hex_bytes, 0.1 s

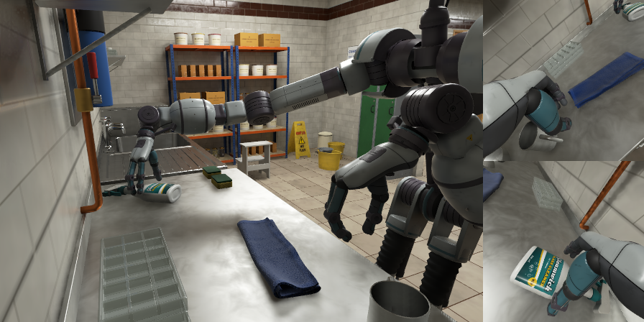R -348 360 1060, 10 99 -3, -26 0 -97, 119, tips 21 -14 152, 30 129 154, 6 130 154. L 213 277 533, 0 100 0, 99 0 17, 32, tips 21 -32 153, 29 -84 154, 6 -85 155. Camera 425, -1 26 97, 100 2 0

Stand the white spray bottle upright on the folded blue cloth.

80180186B8008008000008008008008008008008008008007FF800800800800800BB0800800800800800800800800800
